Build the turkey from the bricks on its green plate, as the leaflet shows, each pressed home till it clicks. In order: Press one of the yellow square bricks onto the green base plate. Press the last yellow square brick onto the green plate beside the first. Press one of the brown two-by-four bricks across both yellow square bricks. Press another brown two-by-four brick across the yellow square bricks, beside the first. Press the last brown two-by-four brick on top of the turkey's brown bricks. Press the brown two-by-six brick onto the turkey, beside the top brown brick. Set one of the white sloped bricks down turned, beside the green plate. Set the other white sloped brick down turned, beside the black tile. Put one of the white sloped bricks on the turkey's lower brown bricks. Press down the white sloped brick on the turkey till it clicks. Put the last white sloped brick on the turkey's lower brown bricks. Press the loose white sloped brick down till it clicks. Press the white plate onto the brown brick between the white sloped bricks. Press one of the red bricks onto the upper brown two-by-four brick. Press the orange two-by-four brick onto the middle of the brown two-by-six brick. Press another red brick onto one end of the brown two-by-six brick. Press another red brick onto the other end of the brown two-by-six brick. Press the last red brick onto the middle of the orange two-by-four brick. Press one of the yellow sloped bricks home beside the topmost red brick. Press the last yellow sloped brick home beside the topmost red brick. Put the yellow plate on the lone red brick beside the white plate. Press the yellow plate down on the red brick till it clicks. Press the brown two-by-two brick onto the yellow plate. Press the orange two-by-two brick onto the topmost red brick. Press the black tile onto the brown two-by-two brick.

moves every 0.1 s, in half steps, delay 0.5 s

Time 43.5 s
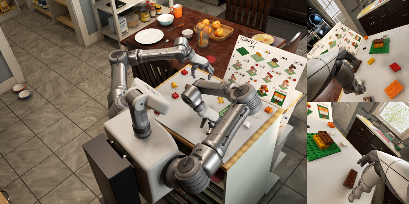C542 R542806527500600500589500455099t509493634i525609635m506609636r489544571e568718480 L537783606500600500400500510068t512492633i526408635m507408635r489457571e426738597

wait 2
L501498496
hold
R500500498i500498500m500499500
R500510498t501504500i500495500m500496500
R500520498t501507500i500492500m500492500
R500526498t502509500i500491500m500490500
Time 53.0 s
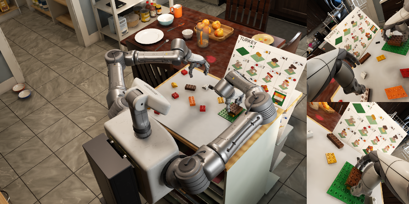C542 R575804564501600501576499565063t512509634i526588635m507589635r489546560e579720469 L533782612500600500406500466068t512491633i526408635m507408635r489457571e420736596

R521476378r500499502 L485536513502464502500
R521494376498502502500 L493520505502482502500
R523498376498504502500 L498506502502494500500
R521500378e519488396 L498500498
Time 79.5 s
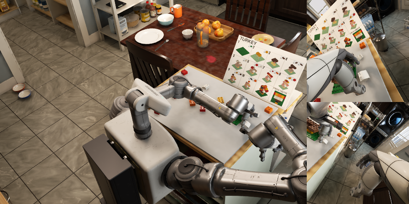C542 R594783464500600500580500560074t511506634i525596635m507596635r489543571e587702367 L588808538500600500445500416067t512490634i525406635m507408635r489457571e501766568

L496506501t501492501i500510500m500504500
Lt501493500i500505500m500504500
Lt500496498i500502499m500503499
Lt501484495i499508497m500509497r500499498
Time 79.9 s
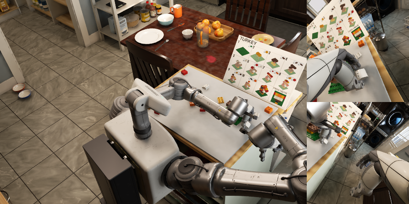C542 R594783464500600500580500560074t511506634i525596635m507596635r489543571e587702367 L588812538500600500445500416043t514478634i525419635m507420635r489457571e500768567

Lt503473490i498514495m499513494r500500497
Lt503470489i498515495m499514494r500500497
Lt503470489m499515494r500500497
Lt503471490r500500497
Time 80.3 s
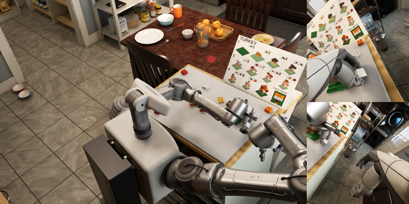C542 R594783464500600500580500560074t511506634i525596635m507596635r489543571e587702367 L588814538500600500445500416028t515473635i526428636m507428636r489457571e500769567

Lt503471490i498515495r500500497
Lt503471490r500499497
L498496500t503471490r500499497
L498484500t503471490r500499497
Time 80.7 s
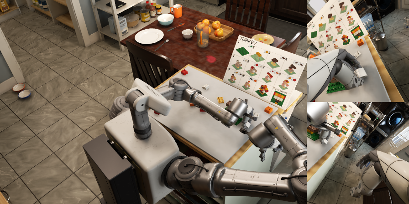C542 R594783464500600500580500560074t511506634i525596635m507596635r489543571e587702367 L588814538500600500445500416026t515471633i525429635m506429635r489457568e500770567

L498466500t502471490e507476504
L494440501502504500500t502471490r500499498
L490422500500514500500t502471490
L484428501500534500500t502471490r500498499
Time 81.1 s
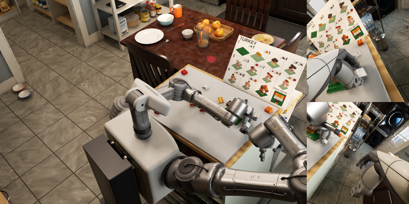C542 R594783464500600500580500560074t511506634i525596635m507596635r489543571e587702367 L588814538500600500445500416026t515471634i525429635m506430635r489456564e500770567

L477448502500552500500t502471490
L471472502500566500500t502471490
L469490502498574500500t502471490e432482554
L467498501498578500500t502471490
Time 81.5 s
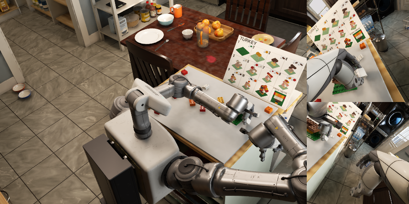C542 R594783464500600500580500560074t511506634i525596635m507596635r489543571e587702367 L588805538500600501443500418026t515471634i525429635m506430635r489455561e501765568

L465500501498578500500t502471490
L465500501498578500500t502471490
L467500501498578500500t502471490
L467500500498580500500t502471490
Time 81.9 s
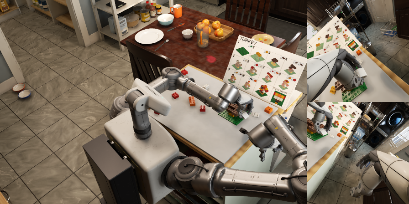C542 R594783464500600500580500560074t511506634i525596635m507596635r489543571e587702367 L583796538500600501415501447026t515471634i525429635m506430635r489453560e493759577

L469500502498578500500t502471490
L469508502498576500500t502471490
L469522500498574500500t502471490
L476542499498560502500t502471490
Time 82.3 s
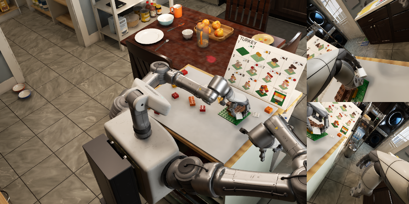C542 R594783464500600500580500560074t511506634i525596635m507596635r489543571e587702367 L576796538500600501400500503026t515471634i525429635m506430635r489453560e478755587

L482558500498542502500t501471490
L488564500498524502500t501471490
L494556501t501471490i498515496
L496538499t501471490
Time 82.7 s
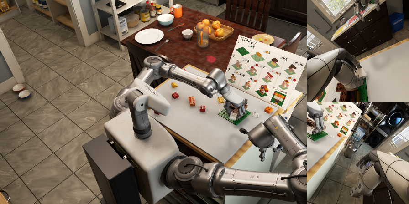C542 R594783464500600500580500560074t511506634i525596635m507596635r489543571e587702367 L570797538502600501418500557026t515471634i525429635m506430635r489453560e471749591

L498518500t501471490
L498508500t501471490
L498504500t501471490
L498502500t501471490
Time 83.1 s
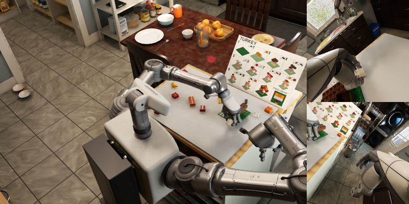C542 R594783464500600500580500560074t511506634i525596635m507596635r489543571e587702367 L567808538501600500436501577026t515471634i525429635m506430635r489453560e471753590

L498502500t501471490
Lt501471490
Lt501471490
Lt501471490
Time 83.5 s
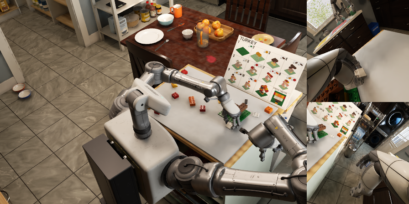C542 R594783464500600500580500560074t511506634i525596635m507596635r489543571e587702367 L567814538501600500436501577026t515471634i525429635m506430635r489453560e471756590

Lt501471490
Lt501471490
Lt501471490
Lt500478493i499511497m500511496
Lt500492498i500504499m500504499
Lt500501500i500499500m500499500
hold
Li500499500m500499500
Lt500500499i500499500m500499500
L498498500t500502500i500497500m500497500
Lt499506500i500493500m500493500r500501503
Lt499509500i500490500m500490500r500503506
Lt498510500i500489500m500489500r500503507
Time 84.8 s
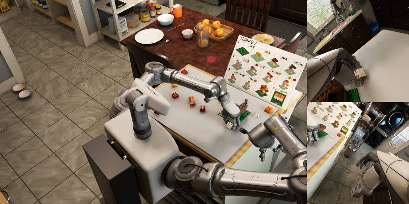C542 R594783464500600500580500560074t511506634i525596635m507596635r489543571e587702367 L567814538501600500436501577030t515474634i525428636m506428635r489453560e471757590

Lt498509500i500490500m500489500r500502507
Lt499509500i500491500m500490500
Lt499506500i500494500r500500503
hold
Lr500500501
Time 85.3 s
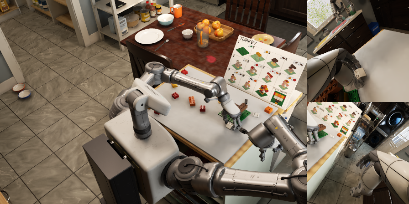C542 R594783464500600500580500560074t511506634i525596635m507596635r489543571e587702367 L567814538501600500436501577042t514479634i525420636m506421635r489455563e471757590

hold
hold
hold
L496496499
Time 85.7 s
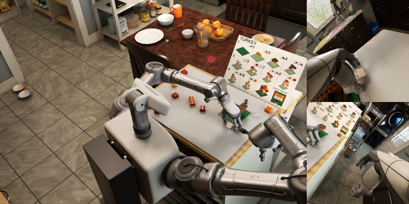C542 R594783464500600500580500560074t511506634i525596635m507596635r489543571e587702367 L567814538501600500436501577065t512490634i525409636m506408635r489457570e471757590

L496484499
L498466502
L497440504e501462506
L494420509500496500500
L490418531500482500500
L485430556500468500500
L474458587500452500500
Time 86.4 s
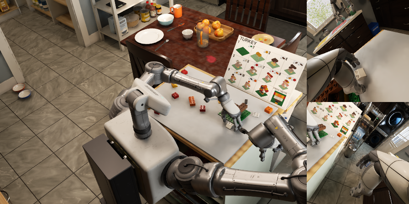C542 R594783464500600500580500560074t511506634i525596635m507596635r489543571e587702367 L567813538501600500436501577067t512491634i525408636m506408635r489457571e471756590

L468482608500440500500
L466496620500434500500
L467500622500434500500
L467500622500434500500e437492508
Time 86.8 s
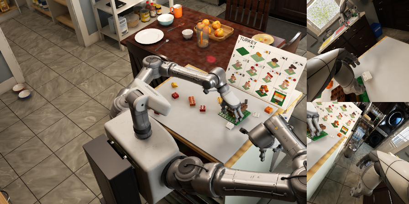C542 R594783464500600500580500560074t511506634i525596635m507596635r489543571e587702367 L567800540502600500434501575067t512491634i525408636m506408635r489457571e468747592

L467500622500432500500
L466502620500432500500
L466508620502432500500
L467522622502432500500
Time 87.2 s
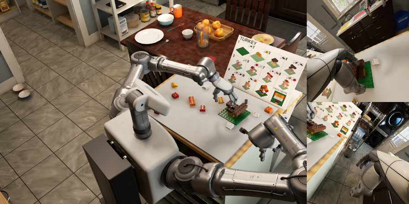C542 R594783464500600500580500560074t511506634i525596635m507596635r489543571e587702367 L562793559501600500411501545067t512491634i525408636m506407635r489457571e452742596

L470538618502434500500
L473550605502442500500
L477552585502452500500e509532498
L483540554502468500500e513522498
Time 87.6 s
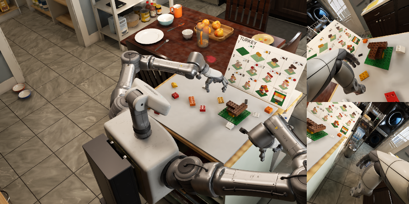C542 R594783464500600500580500560074t511506634i525596635m507596635r489543571e587702367 L554793589501600499401501490067t512491634i525408636m506407635r489457571e440741597

L491522527504484501500
L494510507
L498502502502498500500
hold
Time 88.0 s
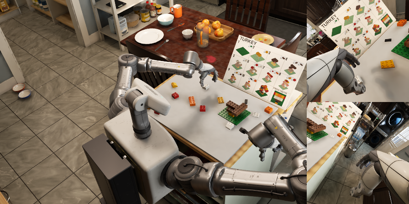C542 R594783464500600500580500560074t511506634i525596635m507596635r489543571e587702367 L547800614501600499416500445067t512491634i525408636m506407635r489457571e436746597

hold
hold
hold
hold
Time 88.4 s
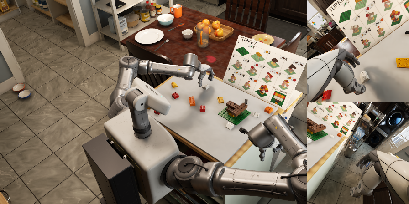C542 R594783464500600500580500560074t511506634i525596635m507596635r489543571e587701368 L545806622500600500426500433067t512491634i525408636m506407635r489457571e436749597

hold
hold
L499498496
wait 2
L500498498
hold
Re500510502 L498500500t500497500i500501500m501502500
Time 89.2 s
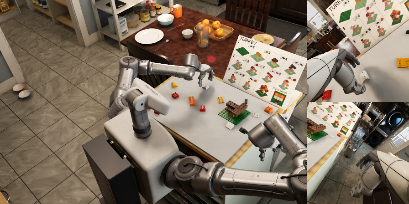C542 R594783464500600500580500560074t511506634i525596635m507596635r489543571e587701368 L545806622500600500426501433067t512491634i525408636m506407635r489457571e436749597

L498512500t501494500i500505500m501505500
L498522498498502502500t501491500i500508500m500508500
L500528498t502489500i500510499m500510500
L498530498t502489501i500510500m500511500
L498522500t501491500i500511500m500511500
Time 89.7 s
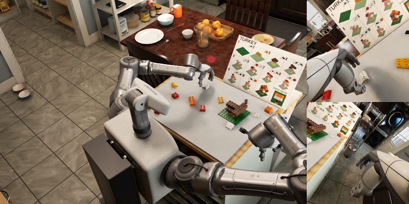C542 R594783464500600500580500560074t511506634i525596635m507596635r489543571e587701368 L545806622500600500426501433067t512491634i525408636m506407635r489457571e437749597

L498514500t501491500i500511500m500511500
Lt502491500m500505500
Lt501496500i500505500m500505500
Lt500496499i500502499m500503499
